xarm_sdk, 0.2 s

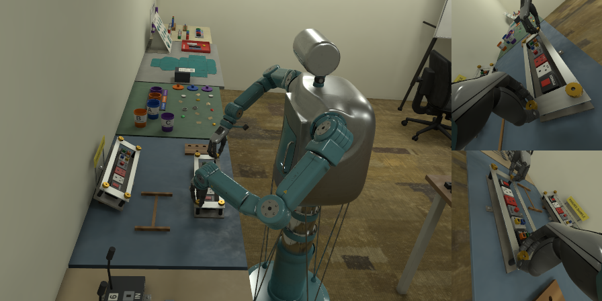R 364 -305 69, 0 0 -100, 77 64 0, 16, tips 13 29 124, 24 59 125, 7 61 125. L 455 62 71, 0 0 -100, -33 95 0, 19, tips 18 -26 124, 21 -63 126, 4 -59 125. Base. Camera 526 1341 1023, -11 -87 -49, -99 7 9
right.set_servo_cartesian([364.5, -305.3, 69.0, 180.0, -0.2, 130.1])
right.set_gripper_position(140)
right.move_thumb(13.2, 29.4, 123.8)
right.move_index(24.5, 59.4, 125.0)
right.move_middle(6.5, 61.2, 125.2)
left.set_servo_cartesian([455.4, 62.5, 70.6, -179.8, 0.0, -160.9])
left.set_gripper_position(172)
left.move_thumb(17.6, -26.4, 124.4)
left.move_index(21.4, -62.6, 126.2)
left.move_middle(3.6, -59.0, 125.2)
base.move(0.0, 0.0, 0.0)

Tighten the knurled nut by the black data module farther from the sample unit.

right.set_servo_cartesian([365.5, -306.3, 69.0, 180.0, -0.2, 124.1])
right.set_gripper_position(8)
right.move_thumb(22.6, 57.3, 112.8)
right.move_index(21.2, 45.8, 120.1)
right.move_middle(5.5, 46.1, 118.4)
left.set_servo_cartesian([455.5, 62.2, 72.8, -179.8, 0.0, -161.2])
left.set_gripper_position(189)
left.move_thumb(16.6, -25.4, 124.4)
left.move_index(21.4, -63.6, 126.2)
left.move_middle(3.6, -62.0, 125.2)
base.move(0.0, 0.1, 0.0)
